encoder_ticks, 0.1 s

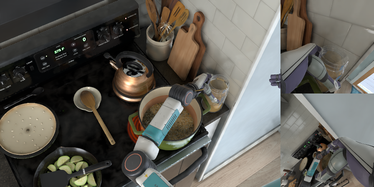R joints 68 36 -22 116 -94 80 -80, 465 -38 414, -17 94 -29, 95 7 -30, 93, tips 15 -10 122, 21 103 119, 4 105 123, -13 105 119, -28 101 98. L joints 58 39 -51 84 80 -42 43, 661 88 114, 1 -79 -62, -100 1 -3, 93, tips 18 14 119, 19 -107 118, 3 -105 122, -12 -103 119, -28 -101 99. Torso joints 434. Camera -179 405 1330, 55 0 -84, 3 -100 2
2825,2456,1800,3373,973,2963,1132,93,15,-10,122,21,103,119,4,105,123,-13,105,119,-28,101,98,2704,2495,1473,3003,2955,1574,2541,93,18,14,119,19,-107,118,3,-105,122,-12,-103,119,-28,-101,99,434

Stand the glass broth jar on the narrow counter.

2826,2456,1800,3373,973,2963,1133,93,15,-10,122,21,103,119,4,105,123,-13,105,119,-28,101,98,2706,2498,1474,3006,2957,1571,2542,93,16,15,119,21,-108,117,4,-109,120,-12,-109,117,-28,-105,96,434
